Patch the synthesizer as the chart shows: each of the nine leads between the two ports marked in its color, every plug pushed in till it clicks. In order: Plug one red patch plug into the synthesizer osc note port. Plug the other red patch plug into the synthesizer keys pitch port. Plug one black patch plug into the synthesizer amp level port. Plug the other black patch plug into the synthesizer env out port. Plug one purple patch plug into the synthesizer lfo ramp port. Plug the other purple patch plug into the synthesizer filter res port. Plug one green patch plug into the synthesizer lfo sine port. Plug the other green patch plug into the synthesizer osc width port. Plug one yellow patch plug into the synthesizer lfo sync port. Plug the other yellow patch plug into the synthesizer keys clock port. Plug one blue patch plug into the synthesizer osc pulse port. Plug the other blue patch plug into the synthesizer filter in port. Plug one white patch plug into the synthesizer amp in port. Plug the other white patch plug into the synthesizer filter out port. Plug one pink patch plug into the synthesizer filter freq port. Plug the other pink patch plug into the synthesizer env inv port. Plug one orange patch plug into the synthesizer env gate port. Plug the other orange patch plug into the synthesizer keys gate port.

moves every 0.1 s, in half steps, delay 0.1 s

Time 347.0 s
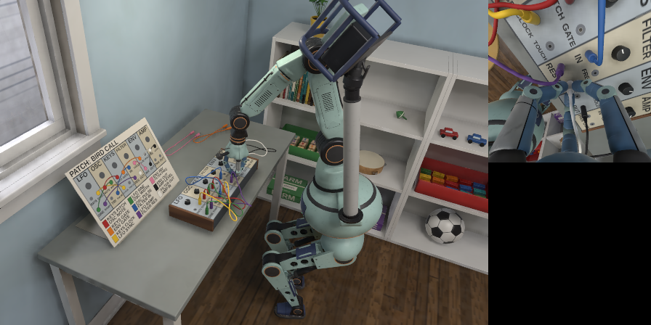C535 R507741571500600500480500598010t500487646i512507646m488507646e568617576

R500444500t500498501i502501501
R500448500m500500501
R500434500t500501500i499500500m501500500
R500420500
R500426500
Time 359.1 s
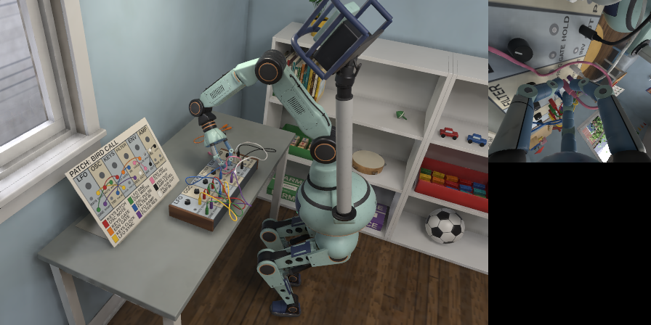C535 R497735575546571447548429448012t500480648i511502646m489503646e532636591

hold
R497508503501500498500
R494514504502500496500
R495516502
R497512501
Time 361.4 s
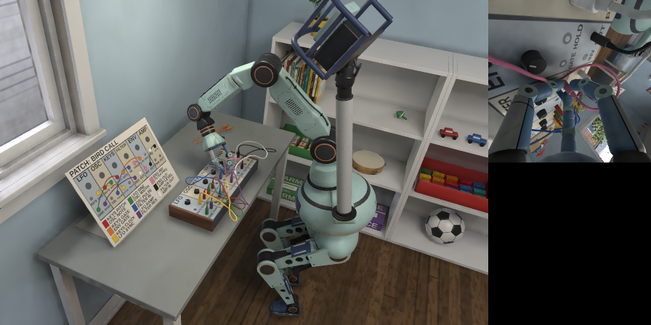C535 R496741576547571447547429447011t500481648i511502646m489503646e529639592

hold
hold
R501502498506494507500t500499499i508509501m492508500
R502500496512488518500i509511501m491510500
R502496495520476533500t500498499i509511501m490510500
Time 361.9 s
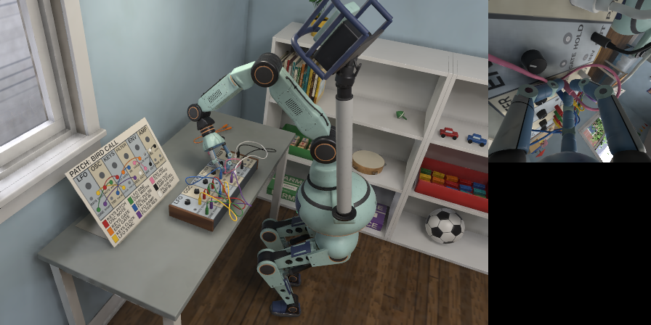C535 R496741576547571448547430447012t500481647i511502646m489503646e529638591

R503494493530466546500i504504501m495504501
R504492491535460555500i500499500
R507492490538456558500m499502501
R510494491535462550500i498498500
R510498493526470540500m499506502
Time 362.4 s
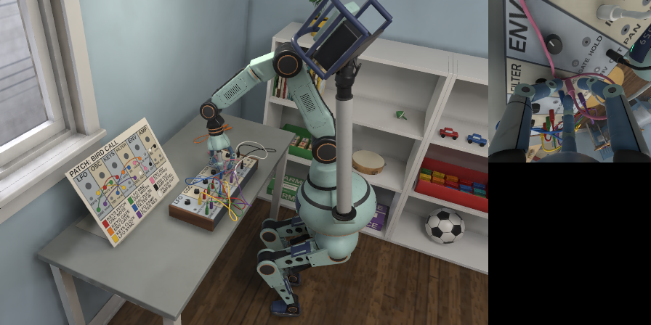C535 R495740576525595479582468453025t500479646i519512647m482508645e548623582

R507502494517478527500m498507503
R507504494511488516500m497509503
R508504497507494505500
R507506499m497514504
Rm497516504
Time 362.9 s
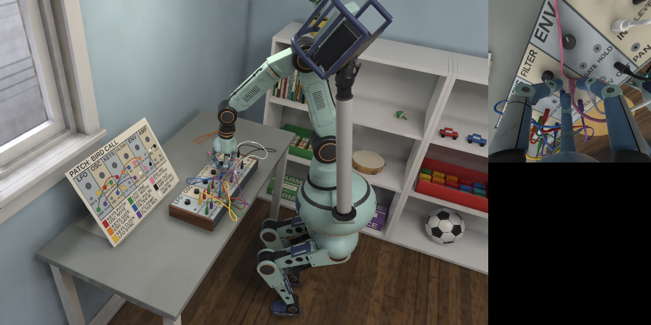C535 R495739575499600499595500468022t500479646i517510647m483502645e560618579

Rm496517504
Rm495515504
Rt500504501i495497500m503509503
R506508501m504505502
R508510501t500505500i495497500m505503501
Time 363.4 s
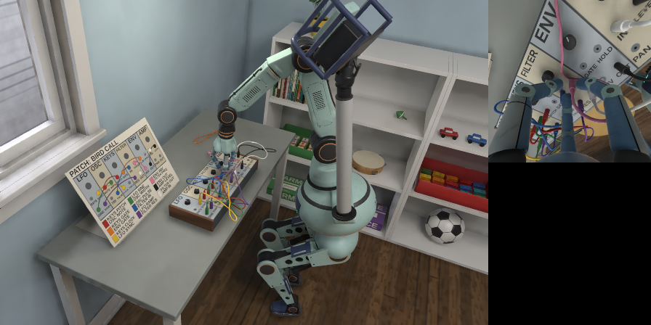C535 R495739575499600499595500468022t500480646i517510647m483504646e560618579

Rt500506499i495497499m506502500
Rt500506500i495497500m506503501
Rt500505500i499499500m506504501
Rt500501500i498499499m503506500
Rt500509495i486492492m515499493
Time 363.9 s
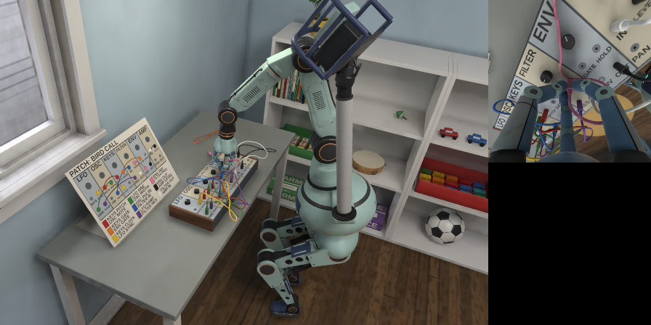C535 R496739575499600499595500468009t500488647i512507648m488499647e560618579

Rt500518490i476486484m525493485
R504512502t500523485i469482476m531490478
R501516503t500522486
R500520500m527494481
R501522498i475481479
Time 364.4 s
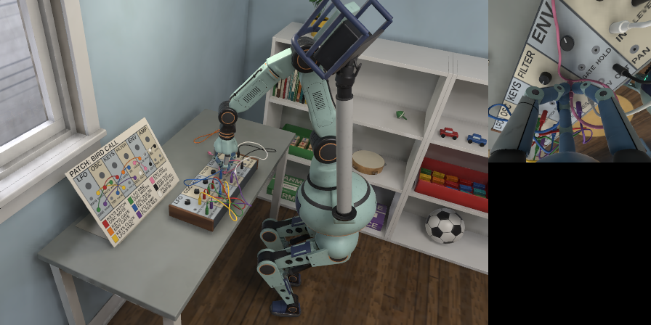C535 R496740576500600500595500469002t500493644i506508645m492494643e559618579

R502522496t500517489m526497483
R501524494m527498483
Ri478483482
hold
R501510492
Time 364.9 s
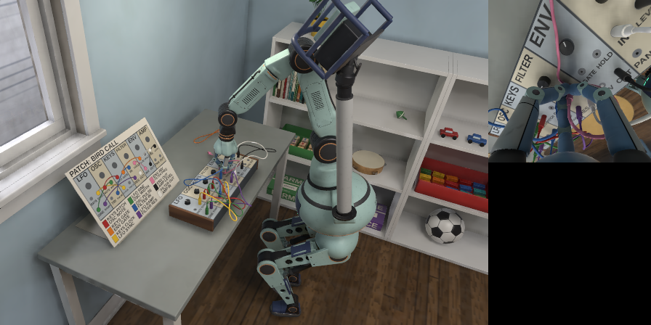C535 R496742577500600500595500469000t500494644i504503643m492490642e557619579

R501506492
hold
hold
R501502492i478486482m526498483
R501500492t500510493i485490489m520501489
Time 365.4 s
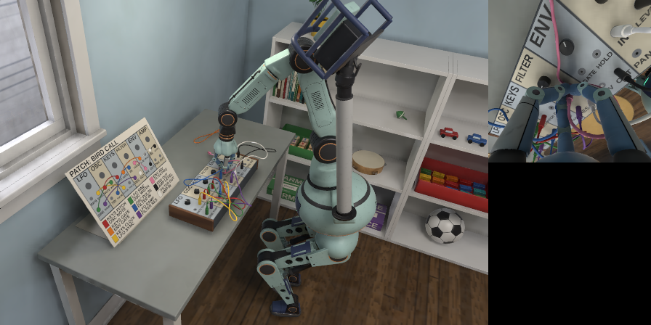C535 R496742577500600500595500469001t500494644i504504643m491490642e557619579

R500500491t500496500i501499499m505510499
R500498491t500487503i512505503m493517504
R501492492t500487503i514507503m491519504
R502482496i512508503m491519504
R500478500m494513503
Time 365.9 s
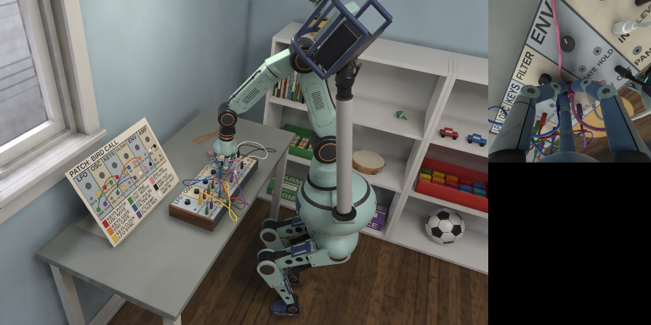C535 R496741575500600500595500469014t500484646i514507645m486502645e558618579

R497478501i501501500m499504501
Rm501500500
R500496500i498499500
Rm501498500
hold
Rm501499500
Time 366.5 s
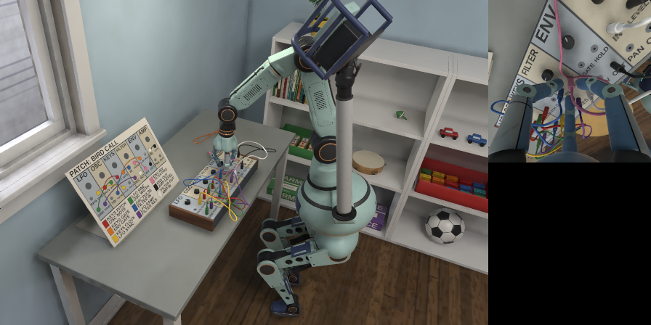C535 R496737576500600500595500468025t500480647i518510647m482511647e561617579

hold
Rt500505500i495498500m505497500
R503502499
R503502497t500505500i495497500m505497500
Rt500505500i495497500m505497500
Rt500505500i495497500m505497500
Rt500505500i495497500m505497500
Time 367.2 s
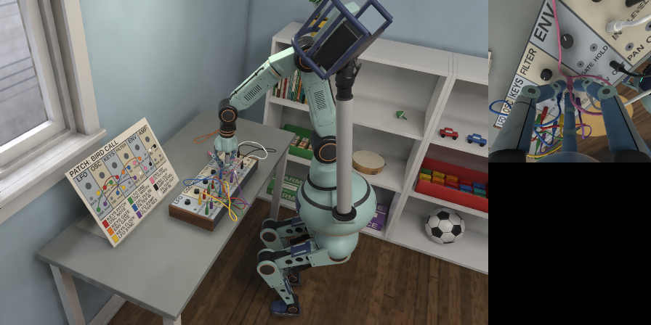C535 R496737575500600500595500468013t500486647i513508647m487507647e561617579

Rt500505500i495497500m506497500
Rt500502500i498499499m502499499
R500502500t500506496i492495494m509495494
R500508500
R499512502t500507497i490494495m510494495
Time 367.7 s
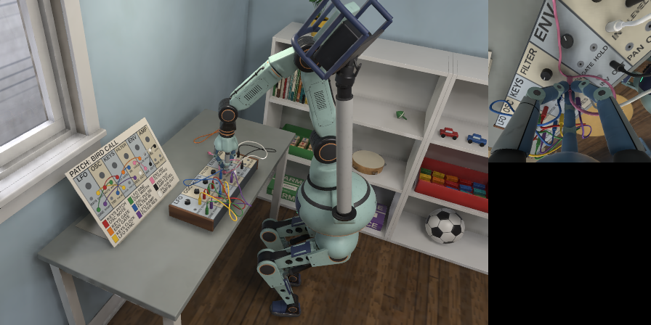C535 R496737575500600500595500468004t500490647i509506648m491505648e561617579

R497516501m509495496
R497520501i491495496
R499522502
R499522502
hold
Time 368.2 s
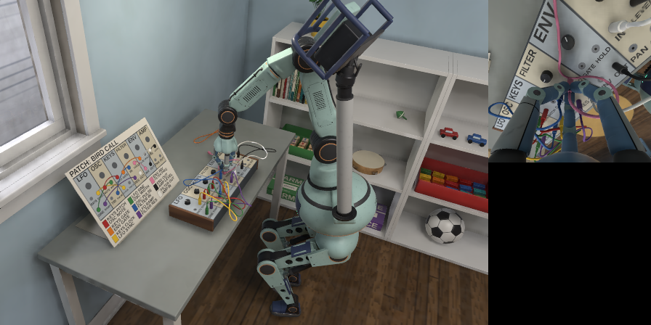C535 R496739575500600500595500468002t500491647i508505646m492504647e560618579

hold
R500514500
R500510500
hold
hold
R499508502t500505497i492496496m508496496
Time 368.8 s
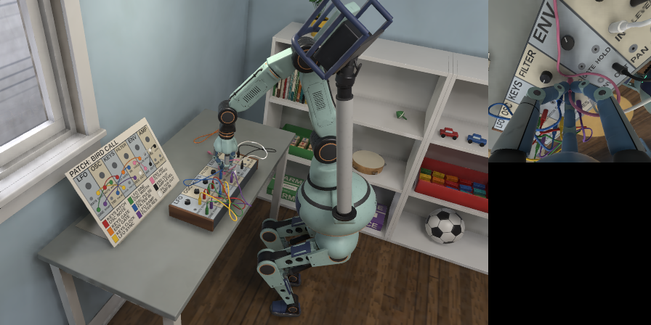C535 R496739576500600500595500468002t500491647i509505646m492505647e559618579

R499504502t500500498i498499498m502499498
R500494500t500494499i504502499m496502499
R500480500t500492500i506503500m494504500
R500460500t500493501i506503501m493504500
R499444502i504502501m496502501
R496442505t500499500m498501500
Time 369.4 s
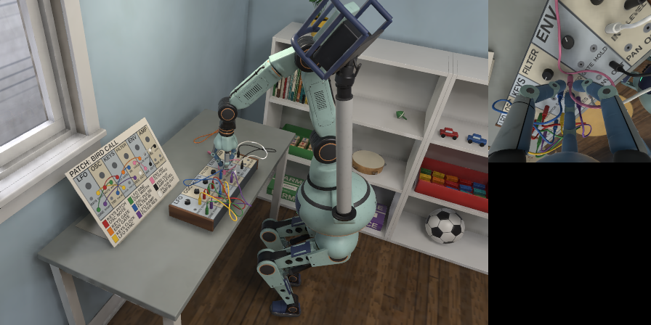C535 R496735576500600500595500468015t500484646i513508646m487508646e563617579

R493446512500504500500
R484438528501518503500
R474430543502534505500
R459436569503554508500
R447454592508568508500
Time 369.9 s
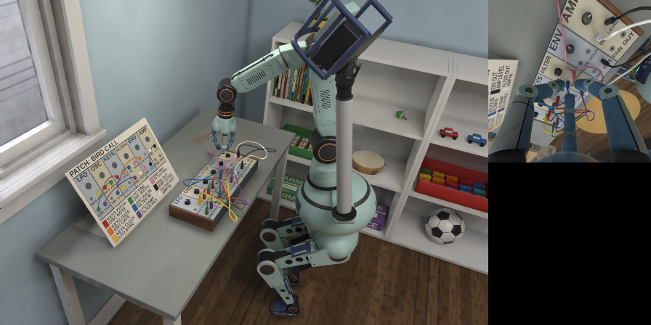C535 R492717582497600501590503456018t500483646i515508647m485509646e571614580

R439476604509578508500
R436494607511586509500
R435508609515590506500
R434522606515590505500
R439552594516588503500
